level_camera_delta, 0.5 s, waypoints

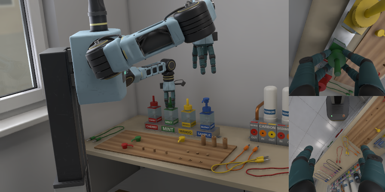R 195 225 1285, 0 100 0, -8 0 100, 112, tips 19 -66 131, 19 66 131, -19 66 131, -19 -66 131. L 99 528 1925, 0 100 0, -11 0 -99, 25, tips 19 20 130, 19 -21 130, -19 -18 130, -19 17 130. Base. Camera 1482, -2 24 97, 100 8 0

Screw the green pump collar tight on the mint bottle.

R500500500500500500500 L500500500499645499485t500491497i500516494m500512495r500486494 B500500500
